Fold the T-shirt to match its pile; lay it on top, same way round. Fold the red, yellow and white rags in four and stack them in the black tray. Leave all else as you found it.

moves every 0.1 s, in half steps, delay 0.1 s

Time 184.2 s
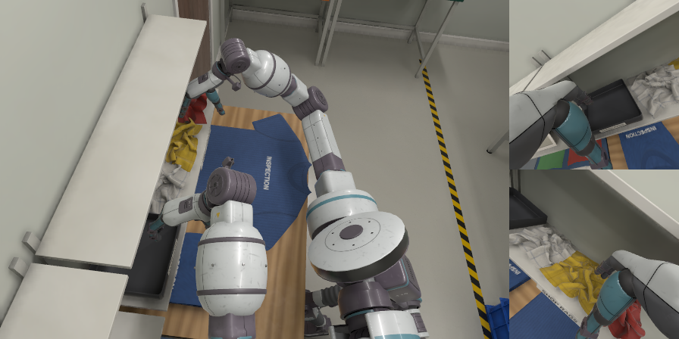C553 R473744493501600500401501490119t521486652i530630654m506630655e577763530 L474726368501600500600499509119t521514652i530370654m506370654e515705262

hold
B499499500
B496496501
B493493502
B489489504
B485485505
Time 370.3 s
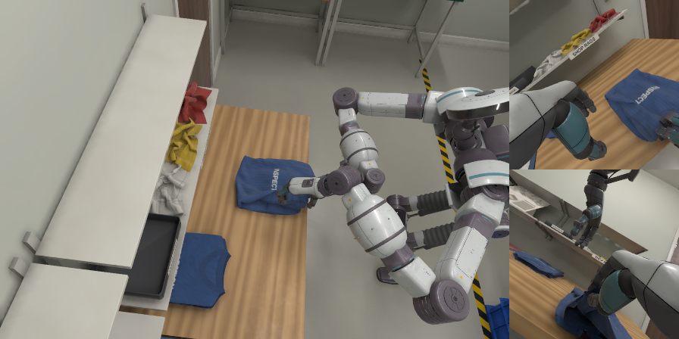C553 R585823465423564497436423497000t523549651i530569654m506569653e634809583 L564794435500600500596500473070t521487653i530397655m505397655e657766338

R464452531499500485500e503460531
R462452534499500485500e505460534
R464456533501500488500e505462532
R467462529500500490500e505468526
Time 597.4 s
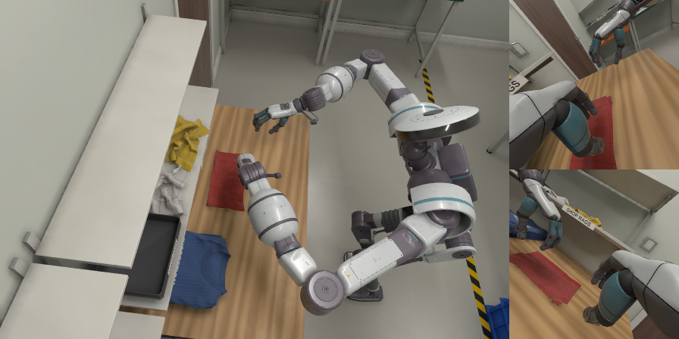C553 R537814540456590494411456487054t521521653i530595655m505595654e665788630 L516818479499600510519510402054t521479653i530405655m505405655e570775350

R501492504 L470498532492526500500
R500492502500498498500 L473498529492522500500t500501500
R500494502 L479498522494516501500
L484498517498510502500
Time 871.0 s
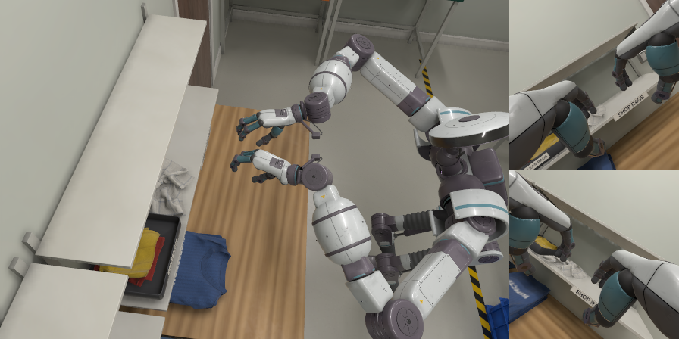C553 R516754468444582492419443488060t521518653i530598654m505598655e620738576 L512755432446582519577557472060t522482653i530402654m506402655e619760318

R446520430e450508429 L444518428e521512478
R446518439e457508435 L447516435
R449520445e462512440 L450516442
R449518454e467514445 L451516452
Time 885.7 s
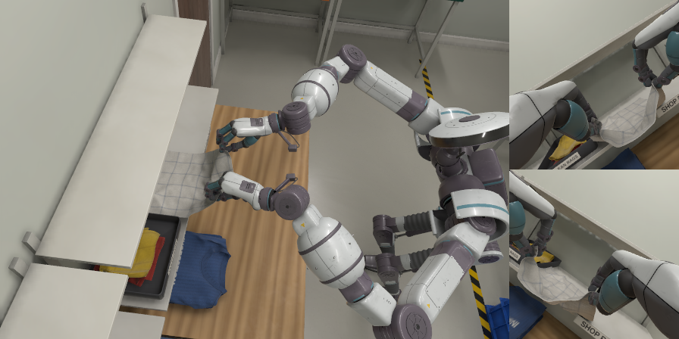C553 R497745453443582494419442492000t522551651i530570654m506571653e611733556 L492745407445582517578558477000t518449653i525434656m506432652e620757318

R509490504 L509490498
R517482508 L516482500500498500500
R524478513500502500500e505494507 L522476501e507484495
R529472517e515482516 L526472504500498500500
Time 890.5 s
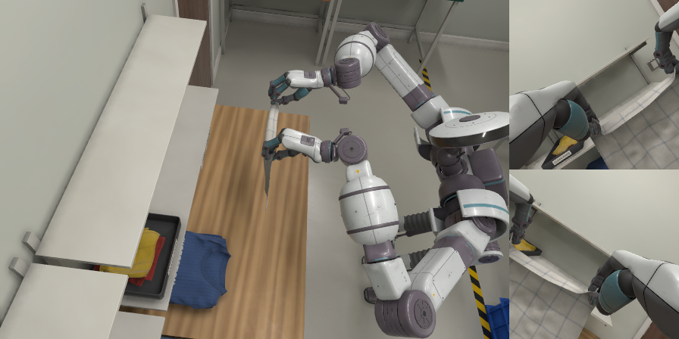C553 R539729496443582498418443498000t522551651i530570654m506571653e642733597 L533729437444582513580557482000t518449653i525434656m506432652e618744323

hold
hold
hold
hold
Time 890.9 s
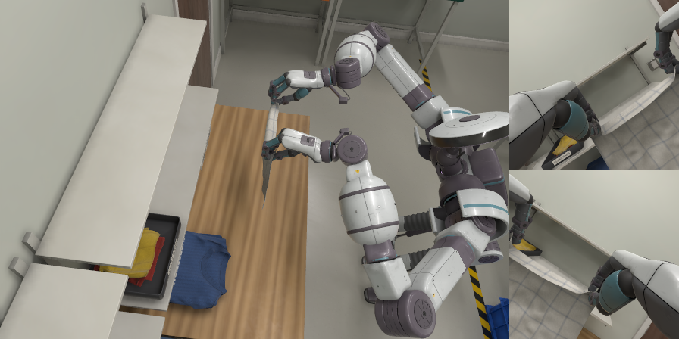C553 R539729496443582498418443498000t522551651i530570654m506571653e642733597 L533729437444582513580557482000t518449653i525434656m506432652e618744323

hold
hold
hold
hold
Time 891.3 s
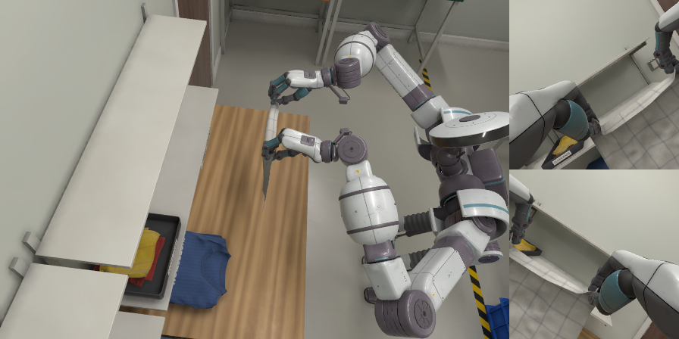C553 R539729496443582498418443498000t522551651i530570654m506571653e642733597 L533729437444582513580557482000t518449653i525434656m506432652e618744323

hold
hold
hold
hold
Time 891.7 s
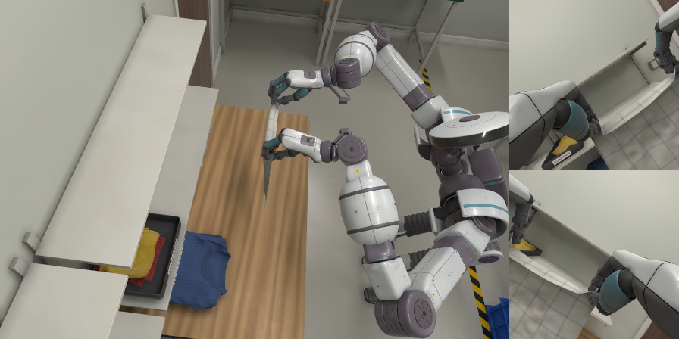C553 R539729496443582498418443498000t522551651i530570654m506571653e642733597 L533729437444582513580557482000t518449653i525434656m506432652e618744323

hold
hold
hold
R502504509 L505504507
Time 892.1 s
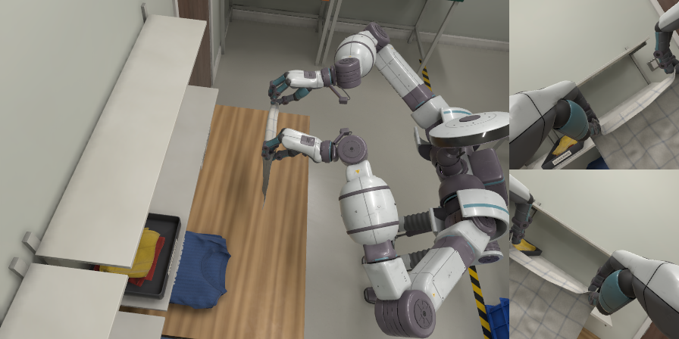C553 R539729496443582498418443498000t522551651i530570654m506571653e642733597 L533729437444582513580557482000t518449653i525434656m506432652e618744323

R506508520500498500500 L511508517500498500500
R511514533500494500500 L518514531500496500500
R513520542500494502500 L524518538500494500500
R516524549500492502500 L531524546500494502500
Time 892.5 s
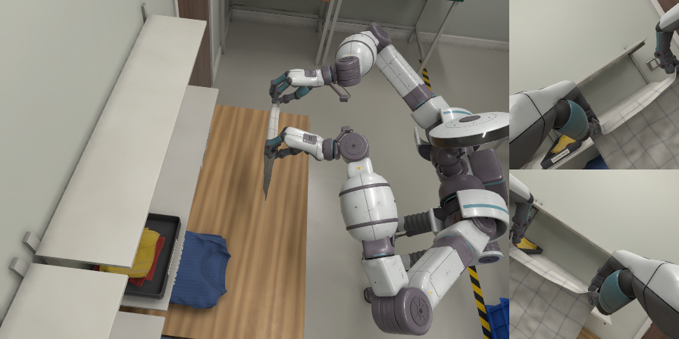C553 R541732502442582497419442496000t522551651i530570654m506571653e647738603 L537732442443582511580558484000t518449653i525434656m506432652e615743326

R515528551500490502500e554532543 L533528546500494502500e479488530
R515530551500492502500e554532541 L533530546502492502500
R515532544500492502500e551534538 L532530542502492502500
R512534540500490502500e548534533 L531532538500494502500
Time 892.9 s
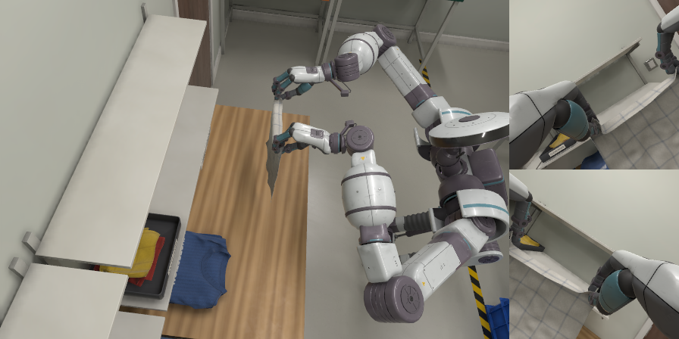C553 R544738512441580493420441491000t522551651i530570654m506571653e658745611 L543738452441580509580560489000t518449653i525434656m506432652e610742333

R509536535500490502500e543534528 L528534531500494502500
R508536526499492504500e538530523 L527536525500494502500
R508536520499492504500e534528520 L526536520499496504500
R505538515499492504500e531526517 L527536516499496504500
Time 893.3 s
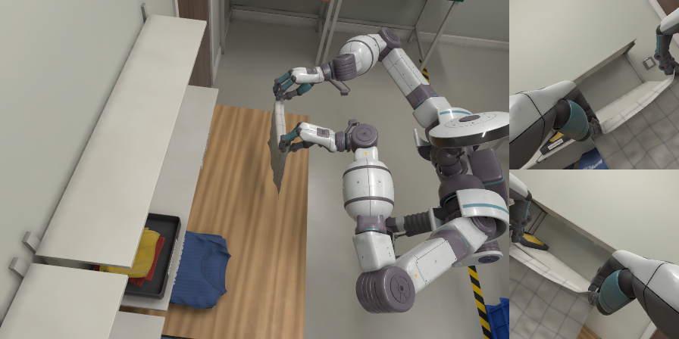C553 R546746518439579489422439486000t522551651i530570654m506571653e667752617 L549746458439579507578561491000t518449653i525434656m506432652e607742338

R502542509500492502500 L526538512499496504500
R503542507499490504500 L527542508499496504500
R501544506499490506500 L527544508501496504500
R501548506499492506500 L529546509501496504500e490510510
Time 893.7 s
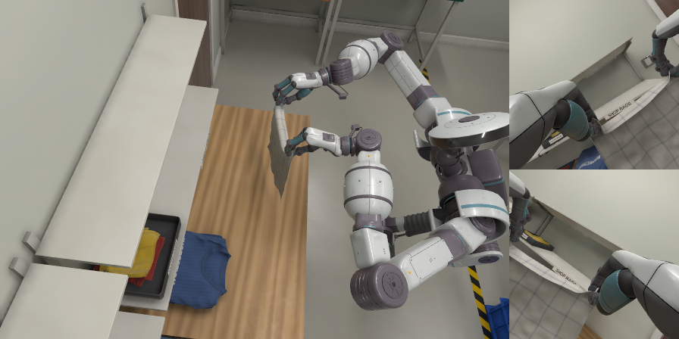C553 R546755520438577485426436481000t522551651i530570654m506571653e672757620 L555754460436577506576564494000t518449653i525434656m506432652e604746341

R501548504497492503500 L527546506499496504500
R503544505497492503500 L522544503499496504500
R502544502499492504500 L516544504499496504500
R496542501500494502500 L508542502500496502500
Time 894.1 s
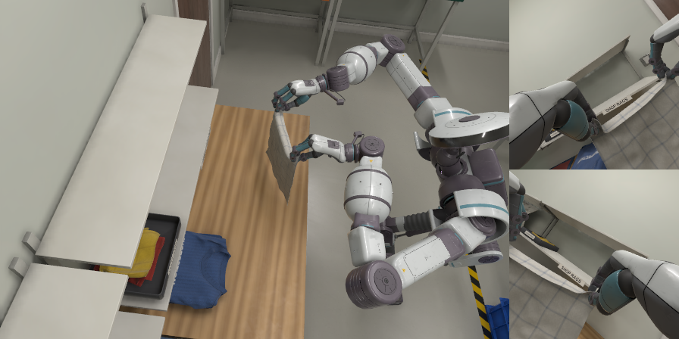C553 R547765521436575480429434477000t522551651i530570654m506571653e676763622 L560764461433574504574567496000t518449653i525434656m506432652e602749343

R492540500500496502500 L500538502500494500500
R480536498500496500500e492508498 L490536500500494500500e493508513
R470534495e481502494 L480532498498492500500e492508510
R463528492500498500500 L473526494500492500500e495514505
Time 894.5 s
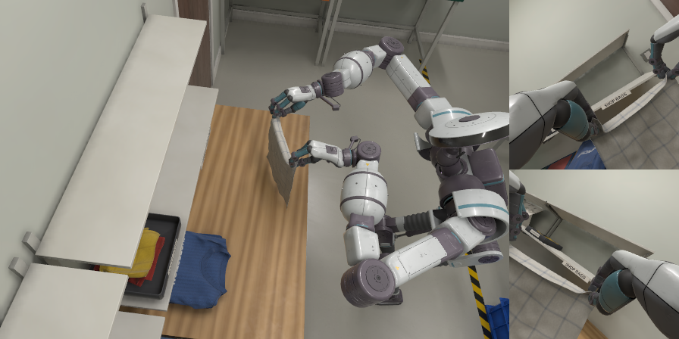C553 R543773520437574478430433475000t522551651i530570654m506571653e674765621 L558771461433574501574567499000t518449653i525434656m506432652e600752345

R459526491500498500500 L467526493500494500500e498514502
R452522487 L459522491500496500500
R448520486500498500500 L452520487
R446516484 L448518484500496500500
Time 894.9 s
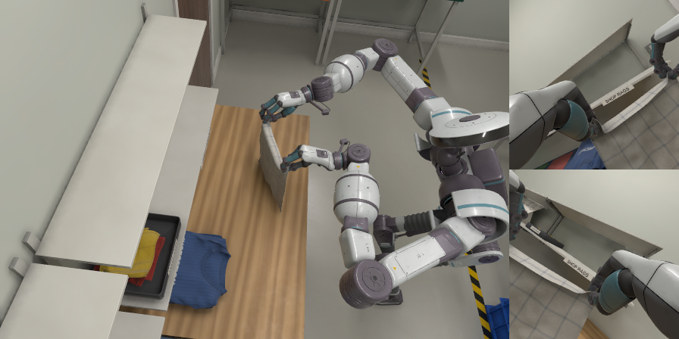C553 R533778517437575477430433474000t522551651i530570654m506571653e666767618 L550776459433574498574567501000t518449653i525434656m506432652e600756344

R448520484 L450520485e505514489
R454524488 L456524488500498500500e504512491
R457528490 L458526488502498500500e504514491
R459530491500500502500 L459532489502496500500
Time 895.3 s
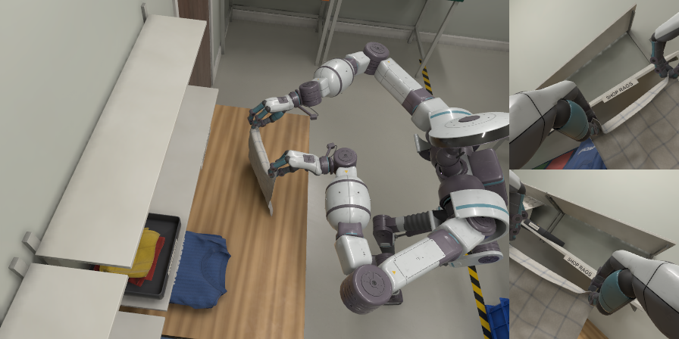C553 R523782514438575477430434474000t522551651i530570654m506571653e659769615 L541781456434575497575567503000t518449653i525434656m506432652e600758343

R461534489 L461534489
R465536490 L465538490500496500500
R467536491 L467536491e500516500
R469536491 L469540493500496502500e497516503
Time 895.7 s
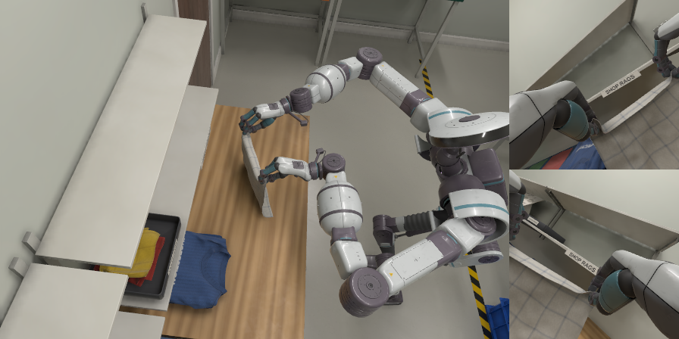C553 R515790512437574477430433474000t522551651i530570654m506571653e652773611 L533789453434575495575566506000t518449653i525434656m506432652e600763342

R471536493500500502500 L471538491e498520502
R473542494500500502500e482530488 L473542492500498502500e498524502
R475538492499500504500e485526486 L475538494499496504500e495520503
R479538493 L479538495e497520505
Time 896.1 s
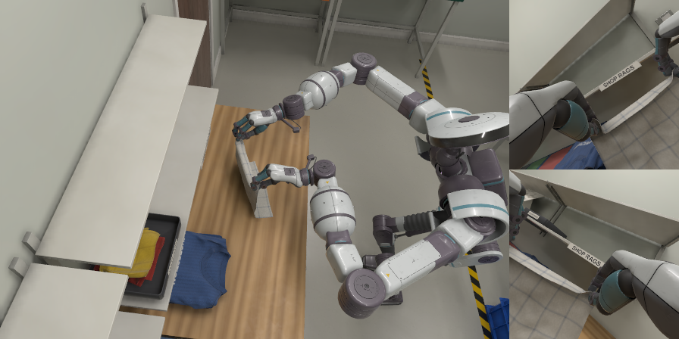C553 R509798510437574477431432474000t522551651i530570654m506571653e647778608 L526797452433574493573568507000t518449653i525434656m506432652e600767342

R480540496 L480538496502498500500e500524502
R480536496 L483536494502498500500e500520502
R482534496 L485536495500498500500e497514503
R487534495 L486534497
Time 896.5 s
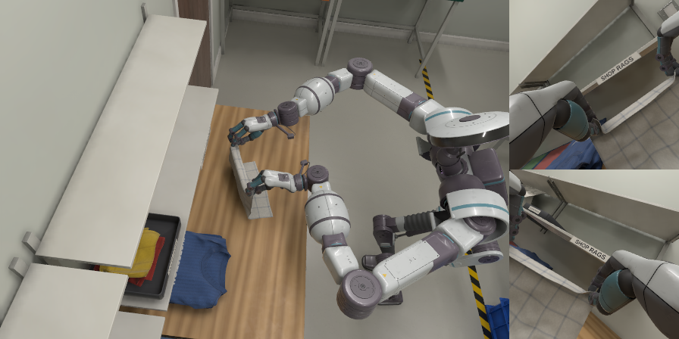C553 R504807509436573477431432474000t522551651i530570654m506571653e644785604 L522806450433573492573568509000t518449653i525434656m506432652e599772344

R490526498 L488526497
R494518499 L492520498500498500500
R496514499 L496514499
R498506500
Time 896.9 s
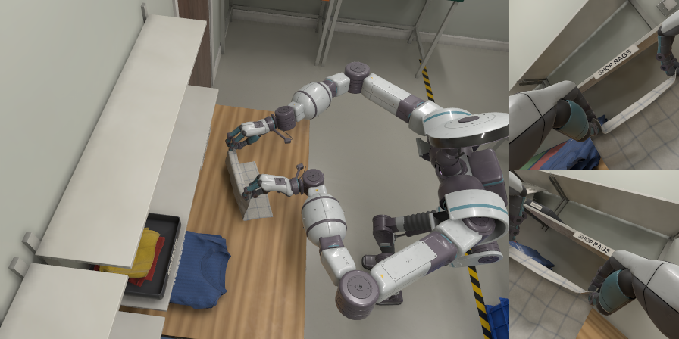C553 R503812508436573476431432474000t522551651i530570654m506571653e643789603 L520811450433573491573568509000t518449653i525434656m506432652e599775344

hold
R500500500 L500500498
hold
hold
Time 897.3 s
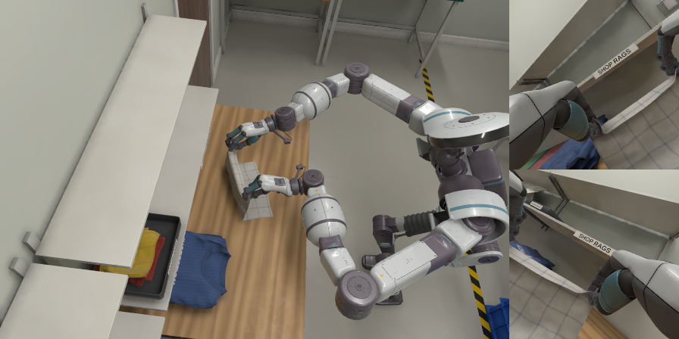C553 R503812508436573477431432474000t522551651i530570654m506571653e643789603 L520811450433573491573568509000t518449653i525434656m506432652e599775344

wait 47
R496502499 L496502499
R492506498500502500500 L488506499500502500500
R486510499 L482510498
R484514498500502500500 L479514495500502500500e502500498
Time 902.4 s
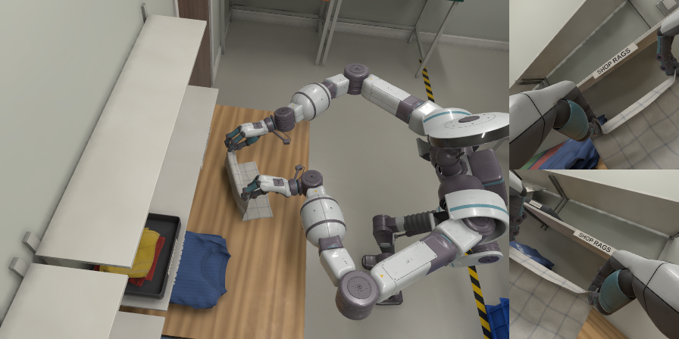C553 R501813508436573477431432475000t522551651i530570654m506571653e641790602 L518812449432573492573568508000t518449653i525434656m506432652e599776344

R486516497 L480518496e503504497
R488520497500502500500 L486522497e500506502
R492528500 L490528498
R494528499500500498500 L494528501500500498500
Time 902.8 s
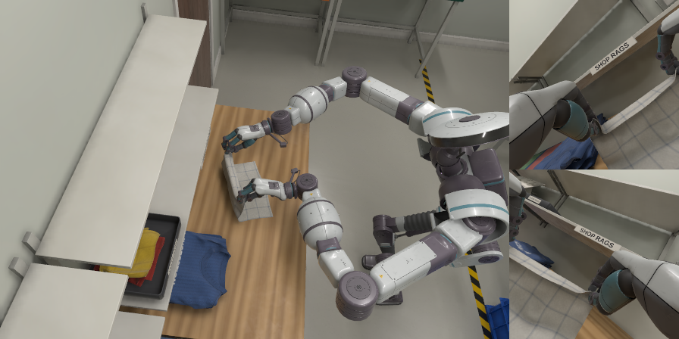C553 R499817508436573478431432476000t522551651i530570654m506571653e640792600 L515816449432573492573568508000t518449653i525434656m506432652e599776344

R498528500 L498530500
R502528500500500498500 L502526498500500498500
R510528502501500496500 L510526502501500496500
R518524504 L518526504e499508504
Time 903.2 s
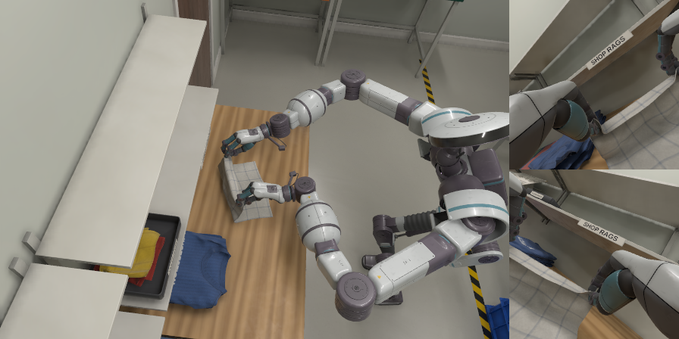C553 R499824508438575478429434475000t522551651i530570654m506571653e640796600 L515823449434575493574566508000t518449653i525434656m506432652e599781344

R527522508503498497500 L527526506501498496500e499508504
R535522510 L533524509501498496500e499512504
R537520510501498496500 L535522510501498496500e496508507
R535524508501498494500 L535522508499498496500e497510505
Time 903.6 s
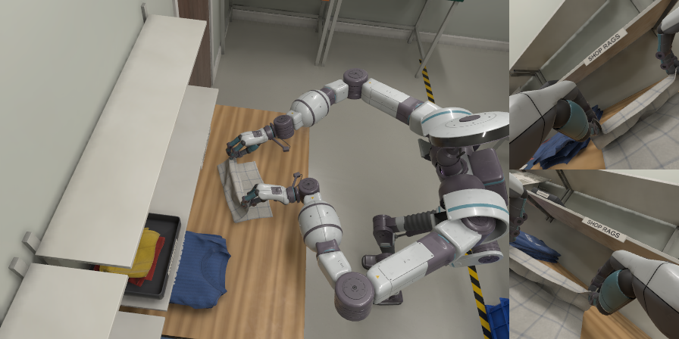C553 R506829510440577478428436474000t522551651i530570654m506571653e645796603 L522829451436577493576564509000t518449653i525434656m506432652e599783345

R529518507 L531518507499498494500e499510506
R527516506501500496500 L527518506e499510504
R527514506501500494500 L525514508501500496500e499508504
R527514506501500494500 L525516508501500494500e499508504
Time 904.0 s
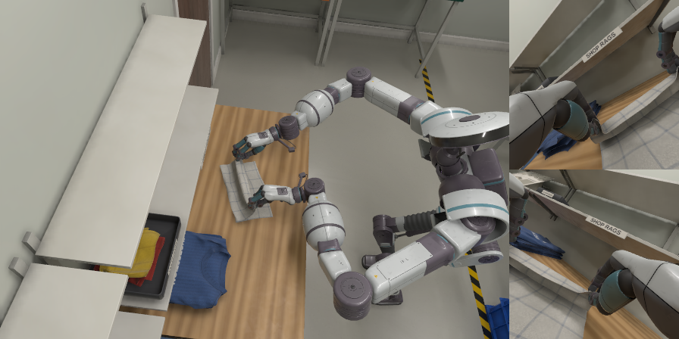C553 R512833511442579479426438473000t522551651i530570654m506571653e649796606 L528833452439579492578562510000t518449653i525434656m506432652e599785346

R525512508501500496500 L523512507501500494500
R523514505501500494500 L523512505499500496500
R521512505 L521512505499500496500
R518508504503500497500 L518510504501500496500
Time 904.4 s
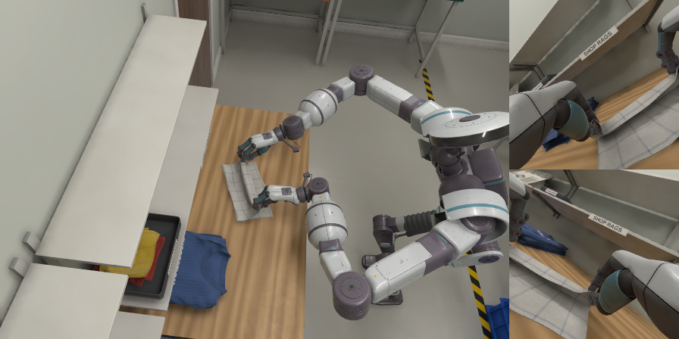C553 R518835513445581480424441472000t522551651i530570654m506571653e652795608 L533835454442581493580559510000t518449653i525434656m506432652e599786347

R514506503e505484507 L514506503501500496500
R510502502500500498500t502517494e501484504 L510502502
Re502492502
Ri500486495
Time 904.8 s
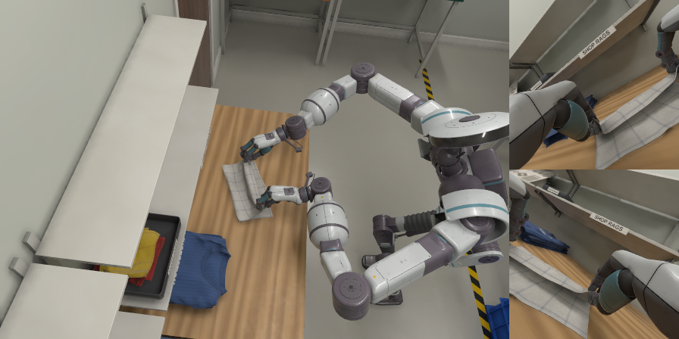C553 R520836513446582480423442472000t522552651i530570654m506571653e653793609 L535836454443582493581558510000t518449653i525434656m506432652e599787347

Ri499485494m500494498
hold
Rt502517493
Ri500484494 L500500500
hold
hold
Rt502518493m500494498
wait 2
R504500501i499484494 L504502501
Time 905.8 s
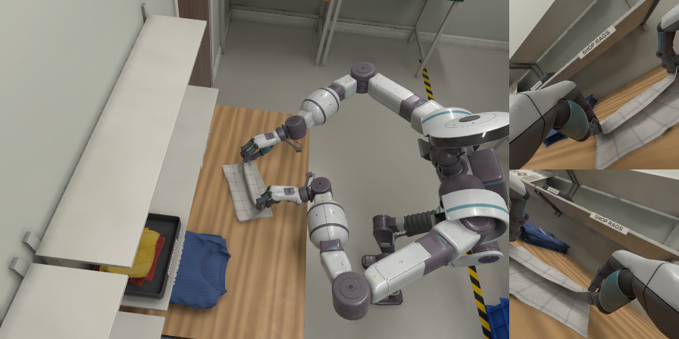C553 R520836513446582480423442472000t522551651i530569654m506568653e653793609 L535836454443582493581558510000t518449653i525434656m506432652e599787347

R508502502 L508502502
R512504503t502519493 L510504502
R512504503500500502500 L512506503500500502500
R512506503 L512508503e497500505
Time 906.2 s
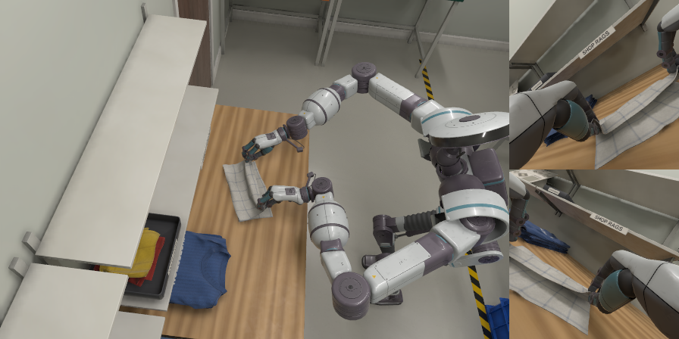C553 R522837514445581480424442472000t522552652i529569655m506568653e655794610 L537837455442581493581558510000t518449653i525434656m506432652e599788347

R512508503i500483493m501494497 L510508502
R508508502t502520492 L506508501
R504510501 L504510501
R502512500 L502512500
